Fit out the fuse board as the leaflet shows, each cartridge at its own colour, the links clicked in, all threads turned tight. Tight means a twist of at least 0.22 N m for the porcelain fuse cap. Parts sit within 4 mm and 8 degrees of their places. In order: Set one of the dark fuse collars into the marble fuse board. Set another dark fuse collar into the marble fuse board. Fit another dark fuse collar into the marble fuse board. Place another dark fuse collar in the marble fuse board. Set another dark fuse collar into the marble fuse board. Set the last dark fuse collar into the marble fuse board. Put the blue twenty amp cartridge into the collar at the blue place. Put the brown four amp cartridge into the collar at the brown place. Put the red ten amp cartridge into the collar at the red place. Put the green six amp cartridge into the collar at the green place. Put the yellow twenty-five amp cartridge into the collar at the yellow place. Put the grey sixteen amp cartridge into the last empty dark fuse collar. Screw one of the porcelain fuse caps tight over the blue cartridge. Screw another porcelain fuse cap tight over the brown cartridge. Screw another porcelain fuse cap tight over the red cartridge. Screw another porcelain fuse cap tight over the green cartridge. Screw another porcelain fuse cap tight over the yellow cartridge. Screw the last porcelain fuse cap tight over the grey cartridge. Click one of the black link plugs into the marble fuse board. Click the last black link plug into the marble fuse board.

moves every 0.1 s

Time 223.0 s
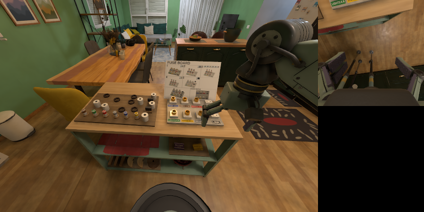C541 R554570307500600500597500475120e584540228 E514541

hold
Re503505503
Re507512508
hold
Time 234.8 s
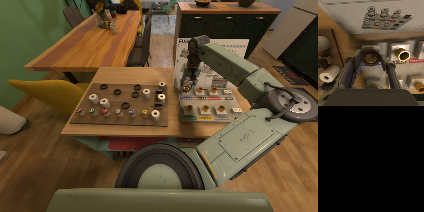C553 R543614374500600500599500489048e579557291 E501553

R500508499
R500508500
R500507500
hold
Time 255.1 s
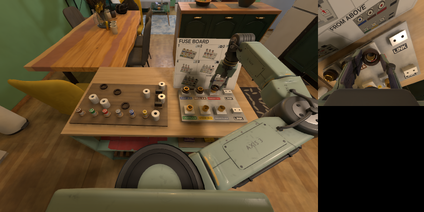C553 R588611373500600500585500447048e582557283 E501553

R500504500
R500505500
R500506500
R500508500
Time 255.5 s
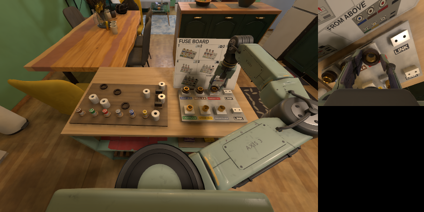C553 R587613373500600500585500447048e583558283 E501553

R501509500
R500508500
R500507500
hold
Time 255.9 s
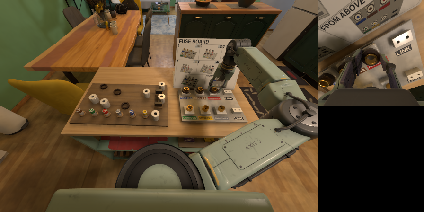C553 R588616373500600500585500447048e583559283 E501553

hold
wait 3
R500501499
hold
hold
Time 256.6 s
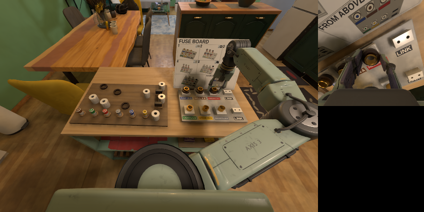C553 R588617373500600500585500447048e583560283 E501553

hold
R500501500500500500512
hold
hold
hold
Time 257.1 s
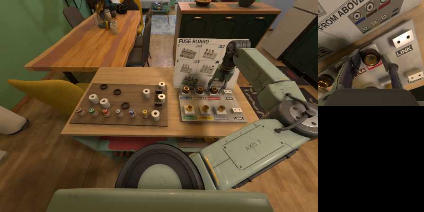C553 R588617373500600500585500447061e583560282 E501553

hold
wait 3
R500491500
R498482499
R486471497
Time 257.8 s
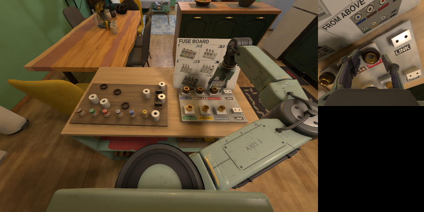C553 R587614372500600500585500447060e583558282 E501553

R471468495500499500500
R454475492500498500500
R442486490500496500500
R436496488500494500500e498489498
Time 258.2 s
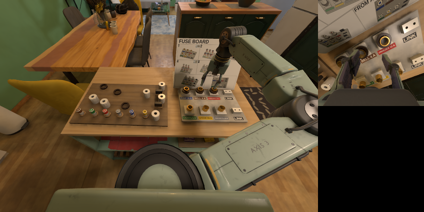C553 R570604370501600500587500450060e582552280 E501553

R434499489499492501500
R435500488499492501500
R434501488500491501500
R434500488500491501500
